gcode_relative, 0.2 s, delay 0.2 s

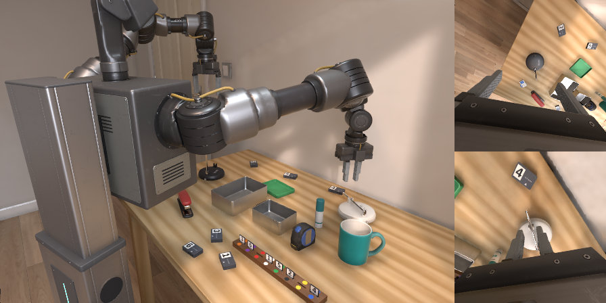R 617 -448 110, -1 1 -100, 67 -74 -1, 26. L 609 172 368, 0 0 -100, 0 -100 0, 110. Base. Camera -417 -678 566, 76 56 -34, 58 -81 -3

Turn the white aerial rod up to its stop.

T1 G91 G1 X0.4 Y-0.5 Z-1.0
